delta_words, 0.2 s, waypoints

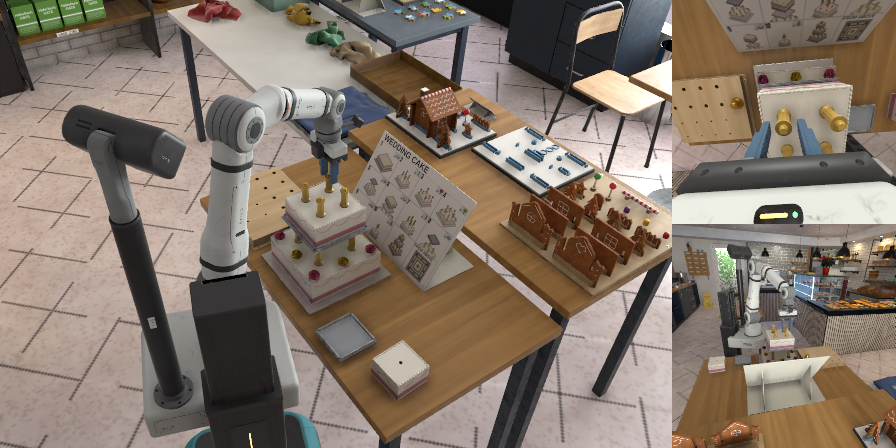R -13 1030 1380, 1 100 1, 55 0 -84, 38. Base. Camera 1330, 0 66 75, 100 -1 0

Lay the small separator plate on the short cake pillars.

R right 5 up 39 near 10 tipaway 0 B499500500
